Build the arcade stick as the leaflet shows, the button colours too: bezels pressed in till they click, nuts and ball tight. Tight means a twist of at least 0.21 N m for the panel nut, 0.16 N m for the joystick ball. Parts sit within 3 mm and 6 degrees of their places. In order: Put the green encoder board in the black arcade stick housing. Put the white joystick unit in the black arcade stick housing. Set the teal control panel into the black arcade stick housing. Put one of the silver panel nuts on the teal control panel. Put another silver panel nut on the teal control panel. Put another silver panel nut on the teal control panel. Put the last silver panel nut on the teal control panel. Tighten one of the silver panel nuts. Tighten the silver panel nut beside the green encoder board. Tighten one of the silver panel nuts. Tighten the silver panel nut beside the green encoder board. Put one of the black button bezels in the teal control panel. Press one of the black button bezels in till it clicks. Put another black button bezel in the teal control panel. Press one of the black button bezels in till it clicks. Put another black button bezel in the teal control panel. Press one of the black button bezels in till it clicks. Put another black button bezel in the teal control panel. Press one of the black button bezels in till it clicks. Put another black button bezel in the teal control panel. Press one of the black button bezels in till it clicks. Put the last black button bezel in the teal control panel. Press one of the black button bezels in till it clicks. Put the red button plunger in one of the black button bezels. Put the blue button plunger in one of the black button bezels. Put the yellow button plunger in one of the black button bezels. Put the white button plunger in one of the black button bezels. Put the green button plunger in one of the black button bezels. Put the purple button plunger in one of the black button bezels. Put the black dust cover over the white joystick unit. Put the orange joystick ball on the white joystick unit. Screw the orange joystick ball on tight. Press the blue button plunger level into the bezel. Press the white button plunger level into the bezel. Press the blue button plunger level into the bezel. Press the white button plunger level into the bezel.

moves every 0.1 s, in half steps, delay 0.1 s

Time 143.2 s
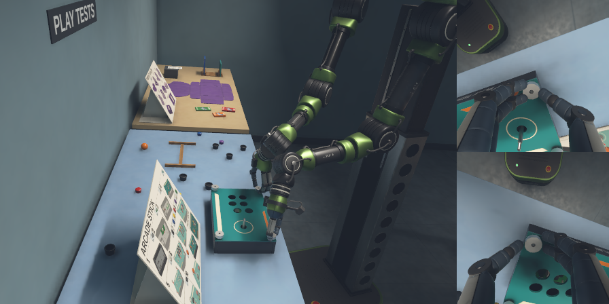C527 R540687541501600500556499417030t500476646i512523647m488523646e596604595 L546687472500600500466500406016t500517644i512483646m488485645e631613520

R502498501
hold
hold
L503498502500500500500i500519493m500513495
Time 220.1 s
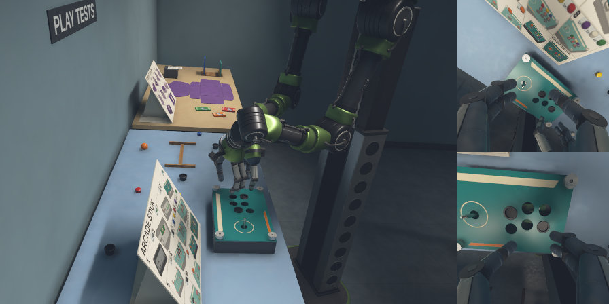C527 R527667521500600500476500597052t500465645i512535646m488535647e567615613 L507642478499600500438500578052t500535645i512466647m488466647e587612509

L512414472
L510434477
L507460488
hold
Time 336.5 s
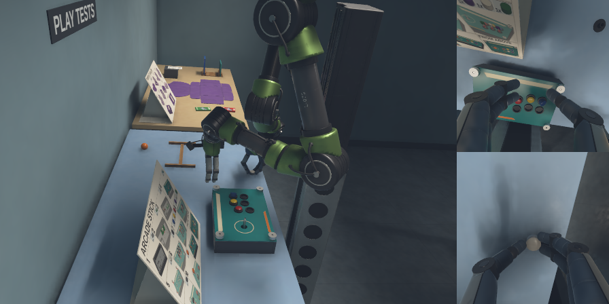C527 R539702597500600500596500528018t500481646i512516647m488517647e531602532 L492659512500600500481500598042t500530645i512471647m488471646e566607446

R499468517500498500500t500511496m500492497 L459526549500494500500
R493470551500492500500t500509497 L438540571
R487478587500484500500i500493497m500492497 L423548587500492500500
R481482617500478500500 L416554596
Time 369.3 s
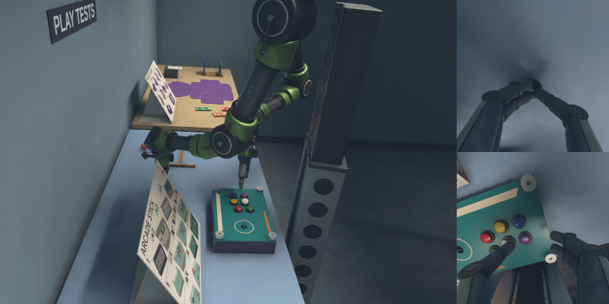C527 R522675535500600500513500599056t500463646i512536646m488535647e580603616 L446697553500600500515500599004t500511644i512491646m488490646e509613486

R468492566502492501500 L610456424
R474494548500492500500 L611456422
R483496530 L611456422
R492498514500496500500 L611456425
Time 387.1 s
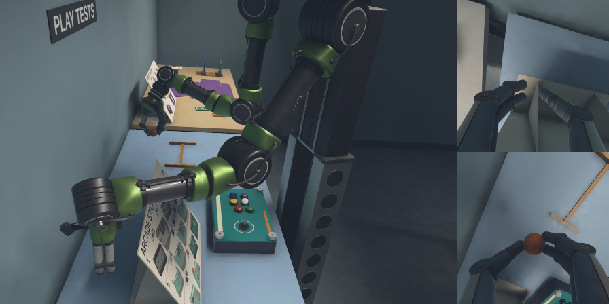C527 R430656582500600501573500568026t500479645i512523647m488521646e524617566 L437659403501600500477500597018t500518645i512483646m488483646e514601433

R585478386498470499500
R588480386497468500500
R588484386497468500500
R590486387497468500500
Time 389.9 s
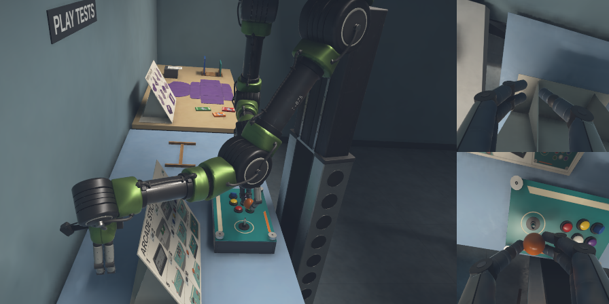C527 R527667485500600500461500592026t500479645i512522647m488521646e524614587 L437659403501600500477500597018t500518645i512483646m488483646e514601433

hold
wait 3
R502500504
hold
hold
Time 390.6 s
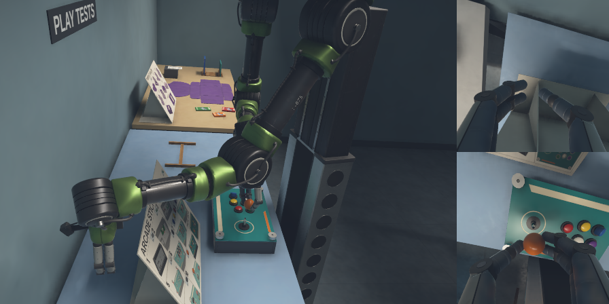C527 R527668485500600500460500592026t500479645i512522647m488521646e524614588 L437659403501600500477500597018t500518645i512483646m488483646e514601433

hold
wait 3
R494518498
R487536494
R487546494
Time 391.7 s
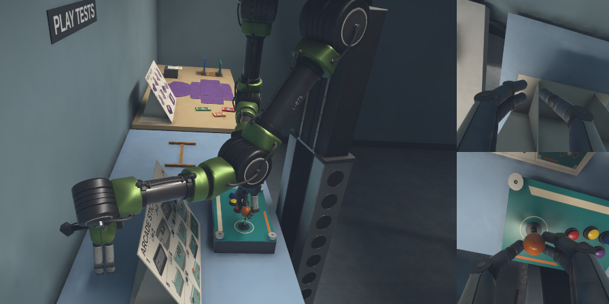C527 R525676484500600500460500592026t500479645i512522647m488521646e524615586 L437659403501600500477500597018t500518645i512483646m488483646e514601433

R502512501
hold
hold
hold
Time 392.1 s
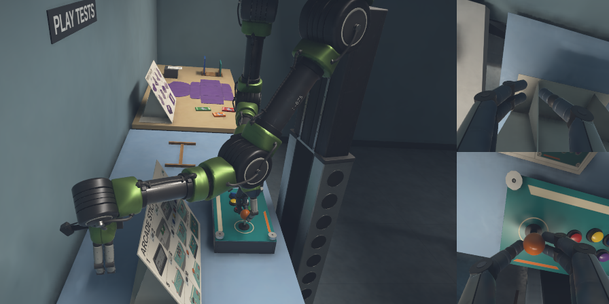C527 R525678484500600500460500592026t500479645i512522647m488521646e524615586 L437659403501600500477500597018t500518645i512483646m488483646e514601433

hold
R503504502t500505498i500494498m500495498
R503506502t500499500i500499500m500499500
Rt500498500i500502500m500502500
Rt500498500i500503500m500503500
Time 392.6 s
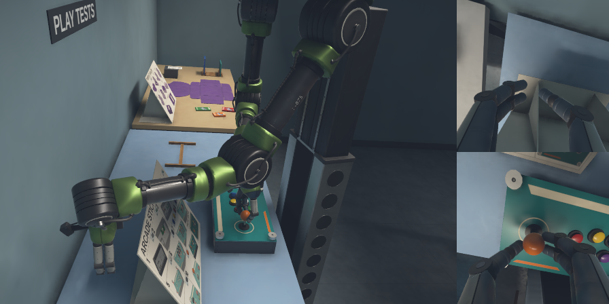C527 R525679484500600500461500592028t500477645i512523647m488522646e524615586 L437659403501600500477500597018t500518645i512483646m488483646e514601433

R502500501t500497500i500504500m500504500
Rt500494500i500506500m500506500
Ri500504500
hold
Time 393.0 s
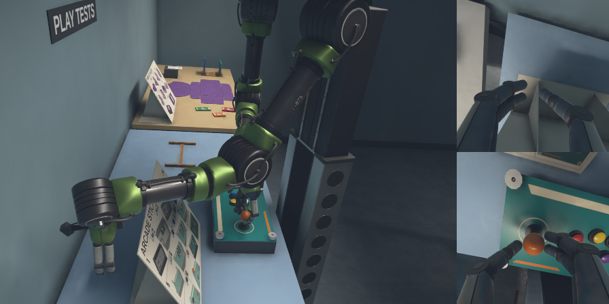C527 R525679484500600500460500592037t500473645i512528647m488526646e524615586 L437659403501600500477500597018t500518645i512483646m488483646e514601433

R502500501508500503500t500501500i500498500m500499500
R501502498524500512500
R504502495542500518500
R505502491555500524500
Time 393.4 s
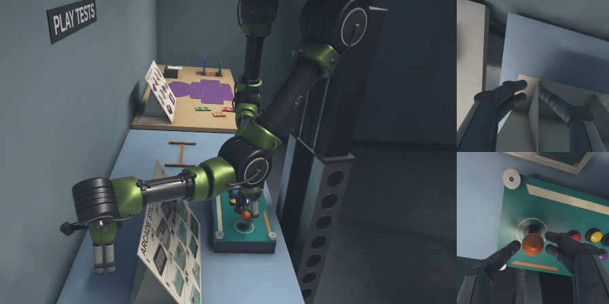C527 R525679484496599510460489591037t500472645i512527647m488526646e523616581 L437659403501600500477500597018t500518645i512483646m488483646e514601433

R505500491555500524500
R504498495539500518500
hold
R503498502508500503500
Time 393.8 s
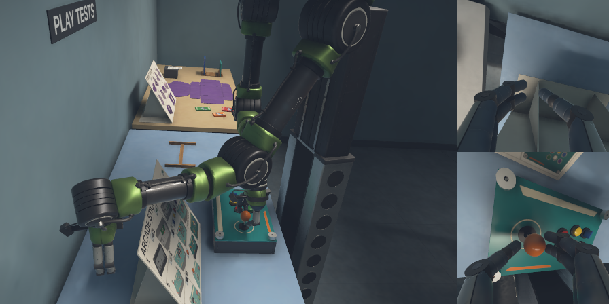C527 R525679483485593534463463585036t500473645i512526647m488526646e523617566 L437659403501600500477500597018t500518645i512483646m488483646e514601433

hold
hold
R500500503500498500500
R502500501500494500500
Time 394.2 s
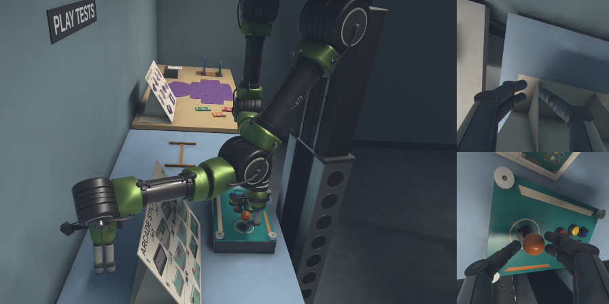C527 R525679483485593535463462585036t500473645i512526647m488526646e523617565 L437659403501600500477500597018t500518645i512483646m488483646e514601433

R502500501500486500500
R503500502500476500500
R503500505500454500500
R505500507500432500500
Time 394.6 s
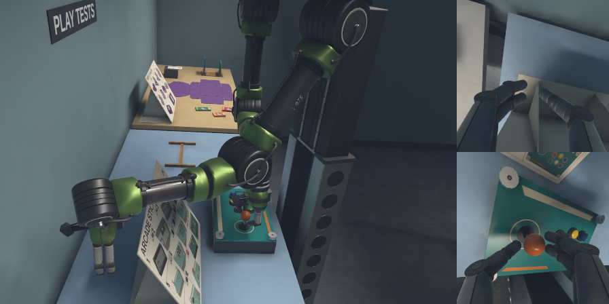C527 R525679483482593533456462581036t500473645i512526647m488526646e523617565 L437659403501600500477500597018t500518645i512483646m488483646e514601433

R507498508500400500500
R507498508500376500500
R505498509498360499500
R504500511500354497500
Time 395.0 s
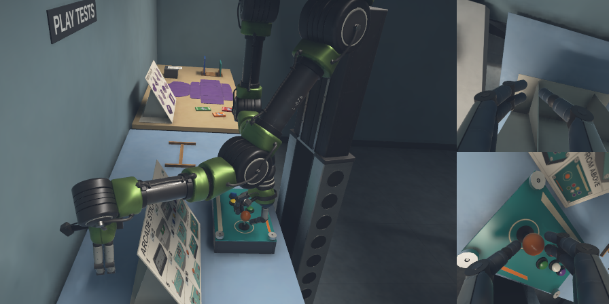C527 R525679484465592515415462537036t500473645i512526647m488526646e523617568 L437659403501600500477500597018t500518645i512483646m488483646e514601433

R503500510501350498500
R501500511501350498500
R501500508500350500500
R498500509501350498500
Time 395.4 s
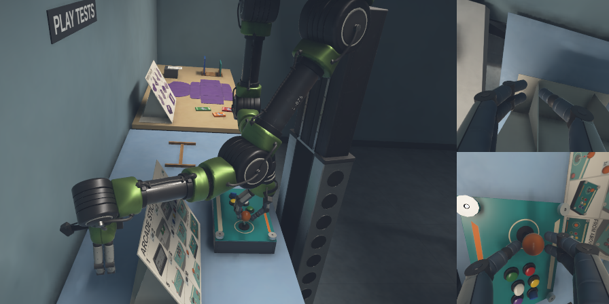C527 R525679485464593488412462471036t500473645i512526647m488526646e522617571 L437659403501600500477500597018t500518645i512483646m488483646e514601433

R497500508500350500500
R495500506500350500500
R495500506500350500500
R495498503502350501500
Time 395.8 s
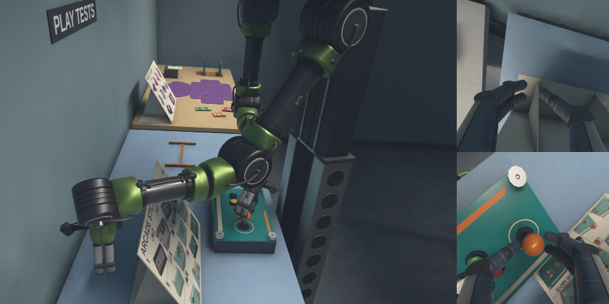C527 R524680485489592463473462412036t500473645i512526647m488526646e522616576 L437659403501600500477500597018t500518645i512483646m488483646e514601433

R495498503502350501500
R494498501502350501500
R494500501502350501500
R495500496502350501500
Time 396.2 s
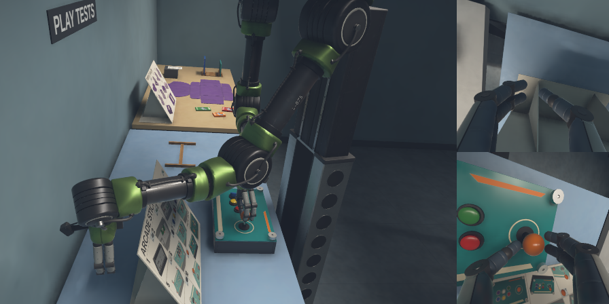C527 R524679485517592466539462416036t500473645i512526647m488526646e523616576 L437659403501600500477500597018t500518645i512483646m488483646e514601433

R497500498502350501500
R498500496499350502500
R499500494499350502500
R499500494499350502500
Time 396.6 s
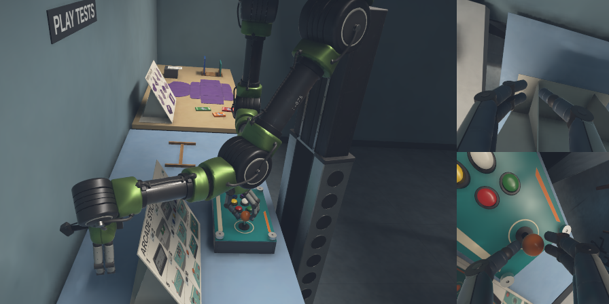C527 R524679484538592493591462484036t500473645i512526647m488526646e523617571 L437659403501600500477500597018t500518645i512483646m488483646e514601433

R501500496499350502500
R504498495499350502500
R505498497499350502500
R507498495499354502500
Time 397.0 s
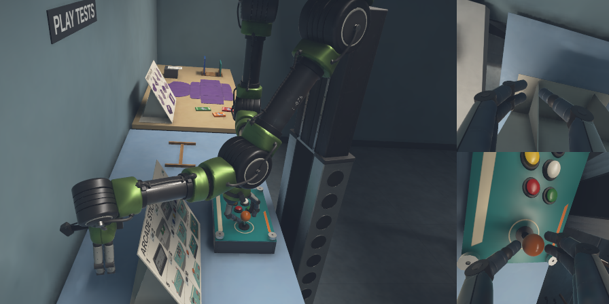C527 R524679484530592524573462557036t500473645i512526647m488526646e523617567 L437659403501600500477500597018t500518645i512483646m488483646e514601433

R507498495499368502500
R506500499498388499500
R504500501498426499500
hold
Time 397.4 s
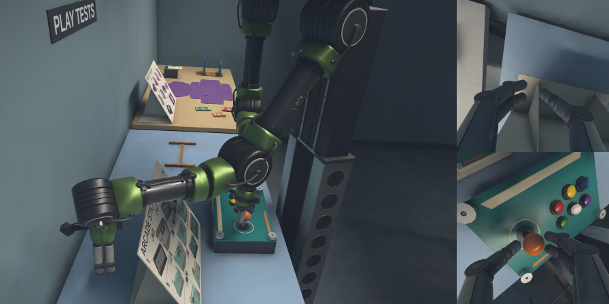C527 R524679483509593537521462590036t500473645i512526647m488526646e523617565 L437659403501600500477500597018t500518645i512483646m488483646e514601433

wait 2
R500500503500500500500
hold
Rt500505500i500495500m500496500
R502498501500504500500
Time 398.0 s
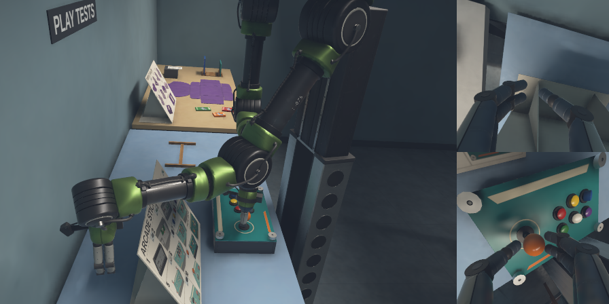C527 R524680483507593537516462591036t500473645i512526647m488526646e523617565 L437659403501600500477500597018t500518645i512483646m488483646e514601433

R500498503500510500500t500505500i500495500m500496500
R500498503500518500500t500505500i500495500m500496500
R500498503500536500500t500499500i500499500m500499500
R499500504500556500500t500504499i500497499m500497500
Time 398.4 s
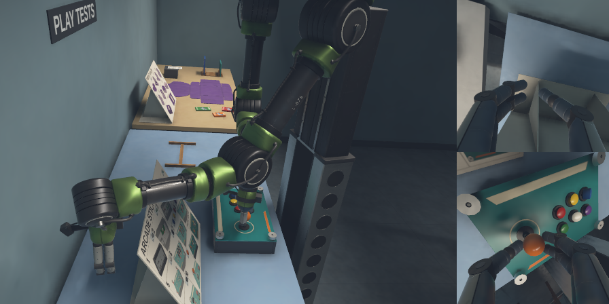C527 R524679483508593537520462590029t500477646i512522647m488523647e523617565 L437659403501600500477500597018t500518645i512483646m488483646e514601433

R496500505500586500500t500508497i500494498m500495498
R495500506500616500500t500510497i500493498m500494498
R495500509500638503500t500508497i500494498m500495498
R497500510500650503500t500508498i500493498m500495499
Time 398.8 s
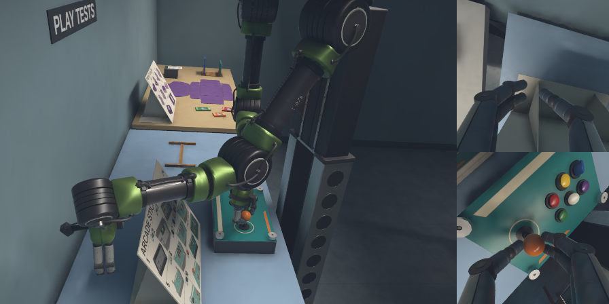C527 R524679484526592528562462569027t500478645i512522647m488522646e523617567 L437659403501600500477500597018t500518645i512483646m488483646e514601433

R497500510500654503500t500509498i500492498m500494499
R500500510500656500500t500510497m500493498
R501500511500656500500i500491498m500492498
R503500510502656501500i500491497
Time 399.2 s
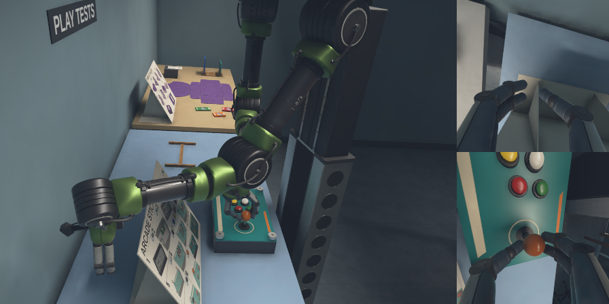C527 R524679484538593503592462508026t500479645i512522647m488522646e523617570 L437659403501600500477500597018t500518645i512483646m488483646e514601433

R504500511502656501500t500510497
R505500509502656501500
R508500506502656501500
R508500506500656500500
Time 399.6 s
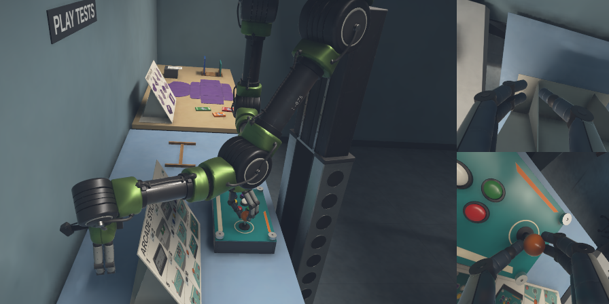C527 R524680485523593470557462427026t500479645i512521647m488522646e523616575 L437659403501600500477500597018t500518645i512483646m488483646e514601433

R509500505500656500500
R510500503501656498500
R510500500501656498500
R510498497501656498500
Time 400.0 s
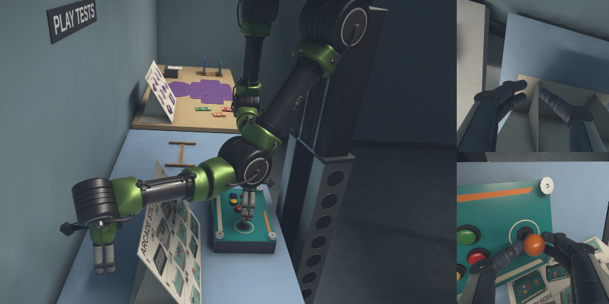C527 R525680485492592463481462410026t500479645i512521647m488522646e522616576 L437659403501600500477500597018t500518645i512483646m488483646e514601433

R508500496501658498500
R508500496501658498500
R505500497500658497500
R504498495498656499500
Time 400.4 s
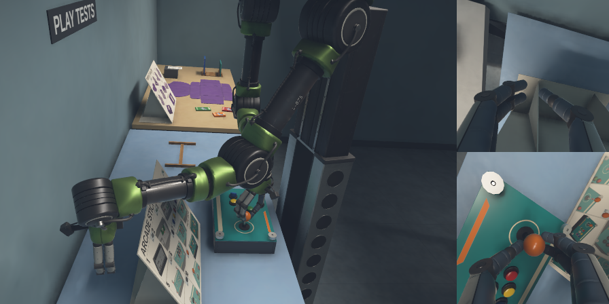C527 R525680484466593483418462458026t500479645i512521647m488522646e522617572 L437659403501600500477500597018t500518645i512483646m488483646e514601433

R502500494498656499500
R501498493500656500500
R499498494500656500500
R497500495500656500500
